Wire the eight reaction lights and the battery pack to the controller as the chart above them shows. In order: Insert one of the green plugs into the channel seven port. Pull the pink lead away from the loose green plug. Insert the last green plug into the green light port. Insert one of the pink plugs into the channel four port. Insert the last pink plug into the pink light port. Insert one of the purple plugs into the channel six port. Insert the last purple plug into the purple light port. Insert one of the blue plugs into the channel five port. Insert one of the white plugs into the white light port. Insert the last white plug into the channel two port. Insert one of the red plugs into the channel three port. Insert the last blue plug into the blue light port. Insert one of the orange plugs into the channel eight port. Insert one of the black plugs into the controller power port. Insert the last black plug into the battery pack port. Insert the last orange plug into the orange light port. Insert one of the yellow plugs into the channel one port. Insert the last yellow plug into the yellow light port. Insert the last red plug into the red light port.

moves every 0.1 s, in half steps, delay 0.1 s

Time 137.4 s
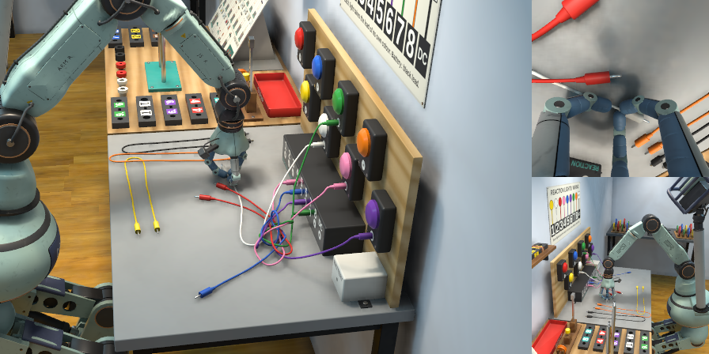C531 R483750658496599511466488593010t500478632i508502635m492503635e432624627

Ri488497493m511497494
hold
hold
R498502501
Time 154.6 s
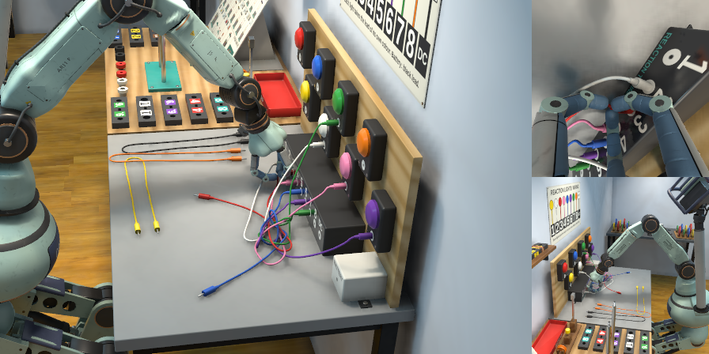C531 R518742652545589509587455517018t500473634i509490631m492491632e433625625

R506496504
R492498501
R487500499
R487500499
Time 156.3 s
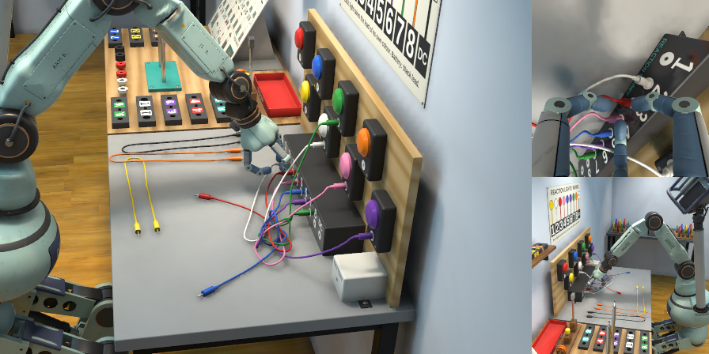C531 R512735651546588509587453517030t500477632i520512632m480512633e426618623

R465446471500506500500
R478460449499518503500
R485472433498540507500
R482478426500560511500
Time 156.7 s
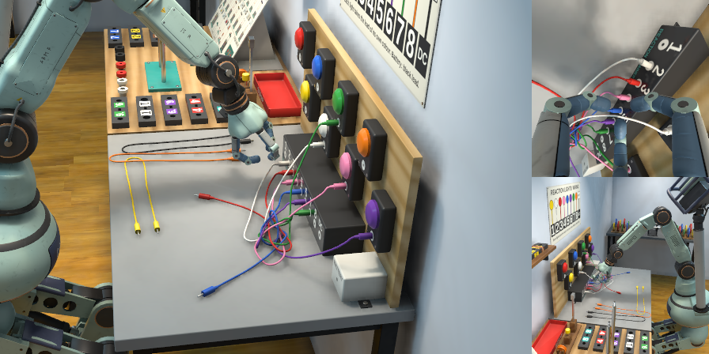C531 R506726640545589502589455504030t500477632i520512632m480511633e417612619

R481482419502568510500
R482488415502572510500
R482496415502572510500
R482500415504572509500
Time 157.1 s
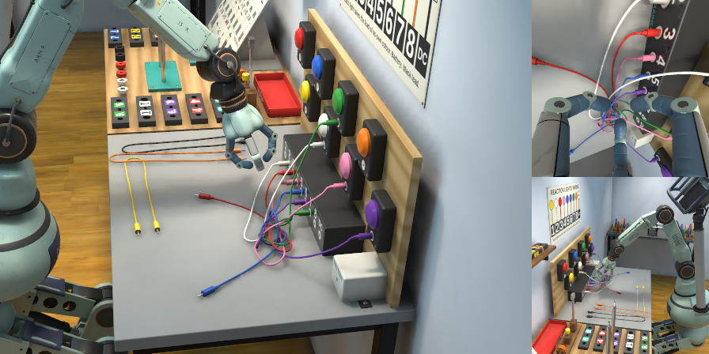C531 R501723622534592484582462458030t500477632i520512632m480511633e415610616

R482502415506572509500
R481502413506572509500
R481502413507572508500
R482502415507570506500
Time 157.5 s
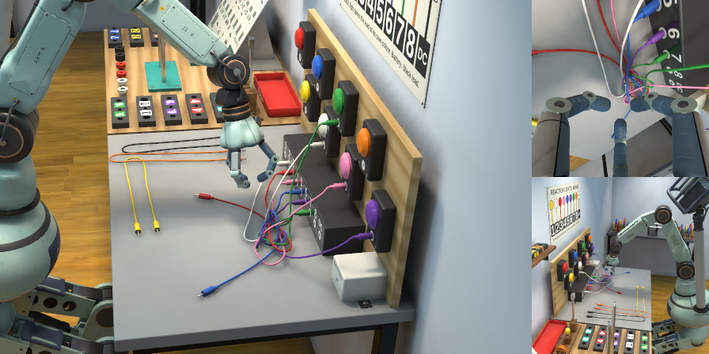C531 R497724603517595475551469420030t500477632i520512632m480511633e417611613

R483502412508570503500
R481502413508570503500
R481502413510570503500
R481502413509570501500
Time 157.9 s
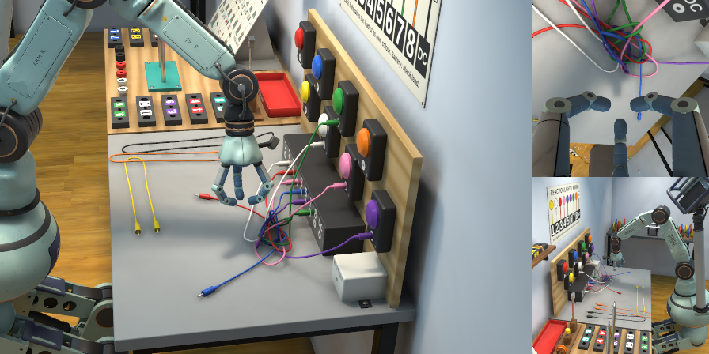C531 R492724585501597477504477403030t500477632i520512632m480511633e421614608

R480502411508570499500
R481504413507568497500
R478506412509570496500
R480508416507566495500
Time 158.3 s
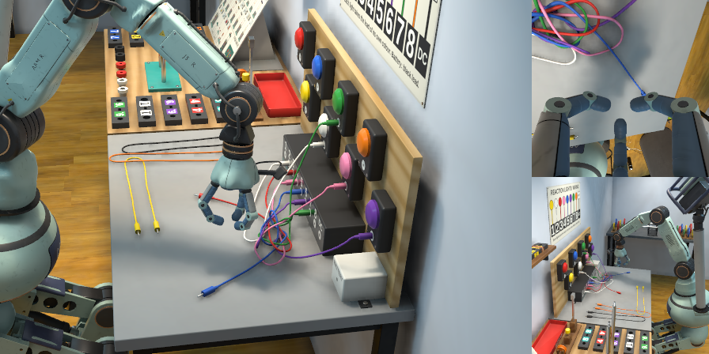C531 R488725566492599486453484413030t500477632i520512632m480511633e424616599

R483514425505554496500
R485518435503542497500
R490522457501522497500
R494520474
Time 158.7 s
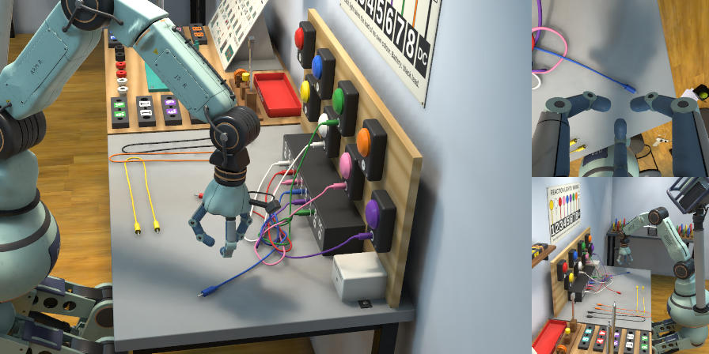C531 R485729552491599492428488432030t500477632i520512632m480511633e427619592

R496512491500500500500
R499504498
hold
hold
R498522501
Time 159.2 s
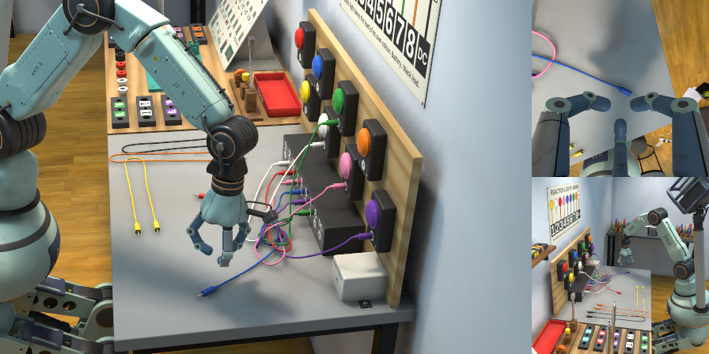C531 R485730551491599492428488432030t500477632i520512632m480511633e427619591

R497544499498502501500
R497560499
R497560499
R497556499
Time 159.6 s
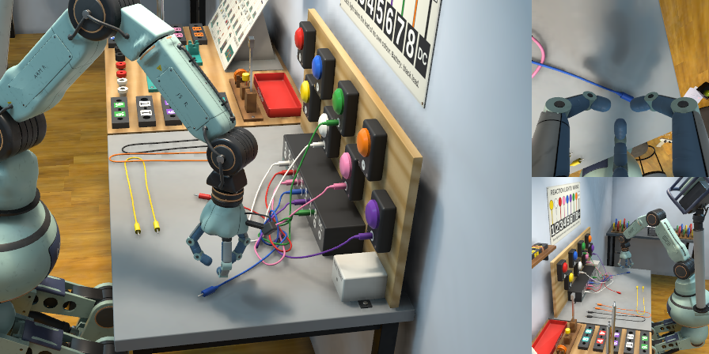C531 R484740551491599491427487433030t500477632i520512632m480511633e432624589

R499546498
R500534500
R500524500
R500512500
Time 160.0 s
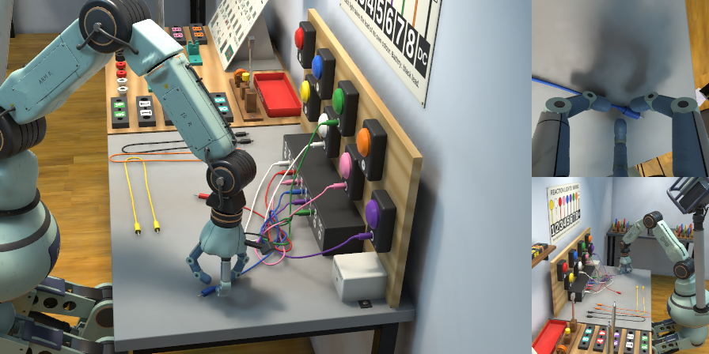C531 R484749551491599491427487433030t500477632i520512632m480511633e436627588

hold
R497504499t500499502
hold
Ri493495502m508496502
